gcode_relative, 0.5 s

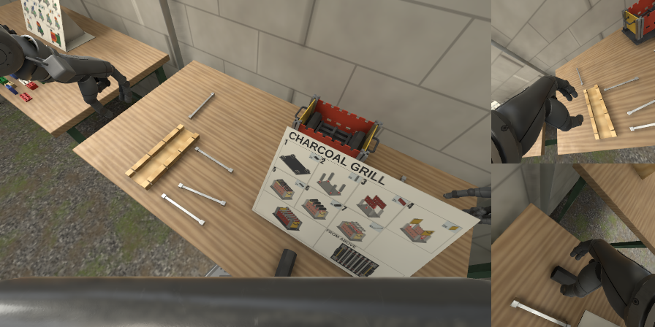R 294 -627 849, 25 37 -89, -50 -74 -45, 67, tips 15 6 125, 24 87 125, 6 88 126, -10 40 66, -21 39 60. L 439 299 1104, 0 0 -100, -92 40 0, 40, tips 15 -20 124, 24 -74 125, 6 -75 126, -10 -40 66, -21 -39 60. Base. Head 0 58. Camera 60 -1 1456, 53 0 -85, 0 -100 0

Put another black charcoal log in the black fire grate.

T1 G91 G1 X5.2 Y7.5 Z-16.6 A0.0 B0.0 C0.0 S56.2
T1 M100 (thumb) -0.1 4.9 0.0
T1 M100 (index) 0.1 -6.7 -0.7
T1 M100 (middle) 0.0 -5.2 0.0
T2 G91 G1 X-0.3 Y0.1 Z0.1 A0.0 B0.0 C0.0 S40.0
